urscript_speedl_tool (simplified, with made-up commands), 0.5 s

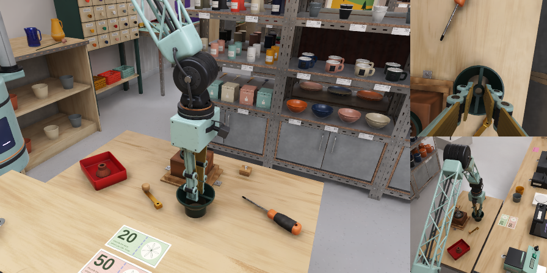R -17 536 649, 0 100 0, -45 0 -89, 24. Base. Camera 1417, 1 49 87, 100 -2 0

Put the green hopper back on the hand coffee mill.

speedl(in_tool([-0.028, -0.044, -0.173, 0.00, 0.00, 0.00]), a=5)
rq_move(255)
set_base([0.000, 0.000, 0.000])
